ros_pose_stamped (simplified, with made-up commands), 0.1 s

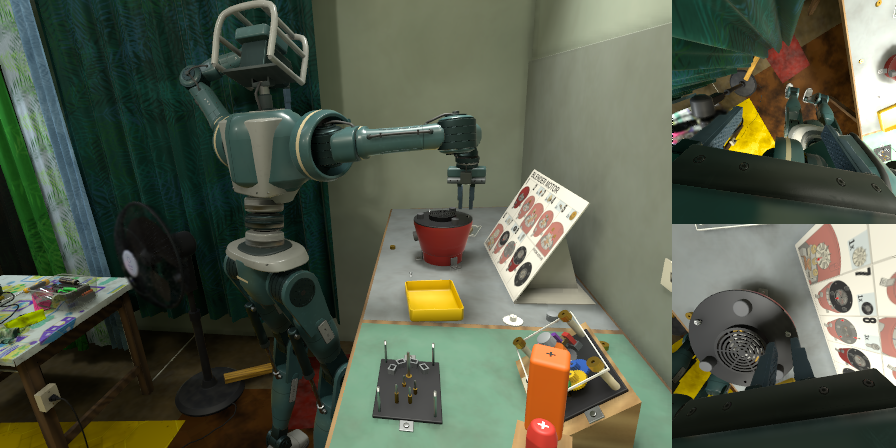R 475 -374 187, -1 1 -100, 44 -90 -1, 20. L 247 252 523, 0 0 -100, 0 -100 0, 110. Base. Camera -626 -987 541, 63 71 -30, 73 -68 -8
right_pose: {position: {x: 0.4751, y: -0.3741, z: 0.1873}, orientation: {x: -0.974, y: -0.224, z: 0.004, w: 0.005}}
right_gripper: {position: 0.0198}
left_pose: {position: {x: 0.2471, y: 0.2518, z: 0.5231}, orientation: {x: 1.000, y: 0.000, z: 0.001, w: 0.000}}
left_gripper: {position: 0.1100}
base: {forward: 0.0000, left: 0.0000, turn_left: 0.000}

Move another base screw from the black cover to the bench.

right_pose: {position: {x: 0.4843, y: -0.3763, z: 0.1812}, orientation: {x: -0.977, y: -0.214, z: 0.001, w: 0.003}}
left_pose: {position: {x: 0.2468, y: 0.2517, z: 0.5230}, orientation: {x: 1.000, y: 0.000, z: 0.000, w: 0.000}}
